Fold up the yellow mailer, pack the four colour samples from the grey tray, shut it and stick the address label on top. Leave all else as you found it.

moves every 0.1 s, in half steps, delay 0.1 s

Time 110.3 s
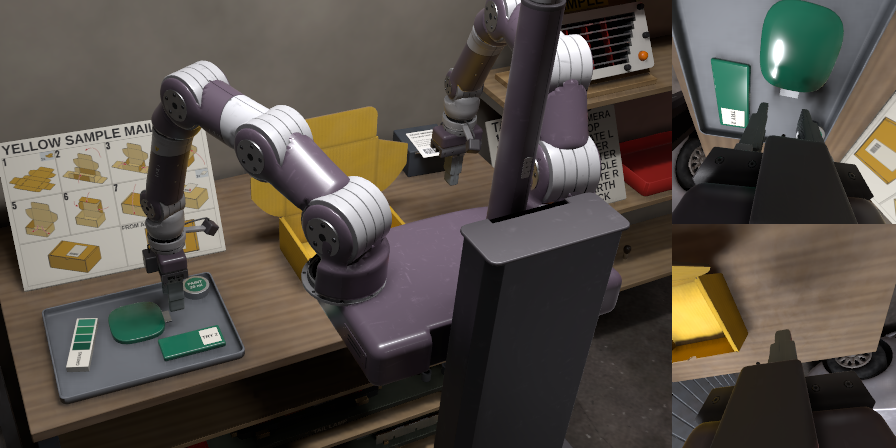C537 R570763641499600501592500540000e581650600 L430788569500600499463501593044e452667551

L495522502502498501500
L492534503
R501498498 L493542501
L496538500
L498528499
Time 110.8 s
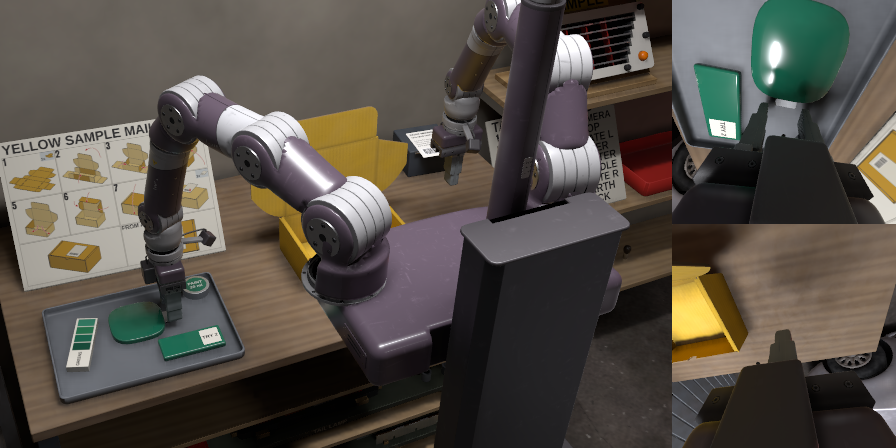C537 R570763641499600501592501540000e581650600 L428796570500600500462500592044e450674552

L501516498
L503510499
hold
L503502499500498500503
hold
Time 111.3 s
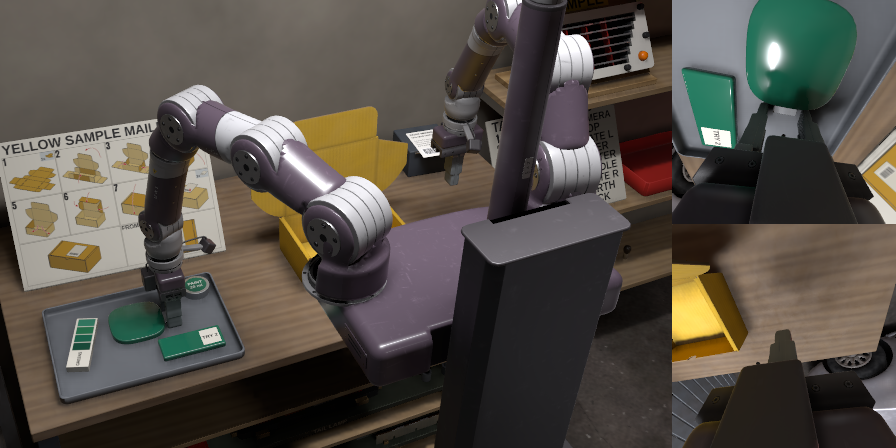C537 R570763641499600501592501540000e581650600 L428800570500600500462500592045e449678552

L503502499501500498460
L503502499500500500460
L503502497500500500469
hold
hold
